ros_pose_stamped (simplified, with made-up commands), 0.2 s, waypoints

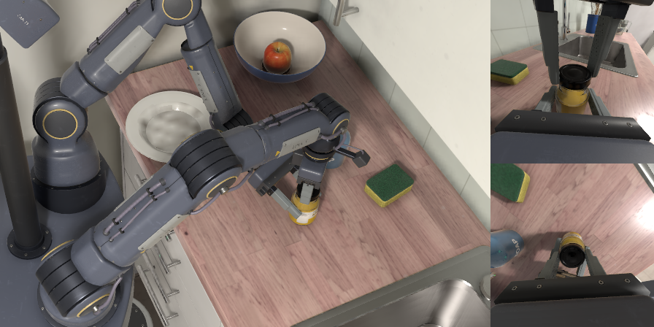R 549 -20 100, 0 0 -100, -49 -87 0, 50. L 549 -21 48, 58 -75 -33, -79 -61 0, 59. Camera 98 -969 1445, 19 60 -78, 98 -20 9
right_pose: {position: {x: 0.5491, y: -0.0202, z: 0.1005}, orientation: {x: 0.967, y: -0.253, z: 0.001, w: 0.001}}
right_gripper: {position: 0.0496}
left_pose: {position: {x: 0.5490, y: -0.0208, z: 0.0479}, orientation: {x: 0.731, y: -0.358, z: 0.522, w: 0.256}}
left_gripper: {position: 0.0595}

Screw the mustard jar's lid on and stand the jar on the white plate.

right_pose: {position: {x: 0.5492, y: -0.0194, z: 0.0968}, orientation: {x: 0.946, y: -0.325, z: 0.000, w: 0.001}}
right_gripper: {position: 0.0398}
left_pose: {position: {x: 0.5491, y: -0.0208, z: 0.0472}, orientation: {x: 0.732, y: -0.357, z: 0.521, w: 0.256}}
left_gripper: {position: 0.0495}
